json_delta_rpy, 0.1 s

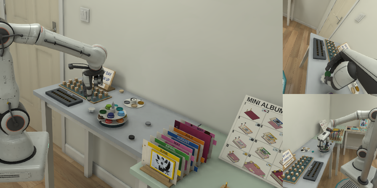R 378 268 905, 1 2 -100, -8 100 2, 20, tips 21 45 177, 34 86 179, 9 87 177, -15 61 79, -31 59 72. Base. Camera 333 -1245 1595, 19 90 -40, 98 -17 8

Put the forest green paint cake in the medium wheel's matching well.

{"arm": {"position": {"x": 14.3, "y": -17.5, "z": 0.7}, "rotation": {"roll": 0.4, "pitch": -0.1, "yaw": 2.1}, "grip": 0.04}}
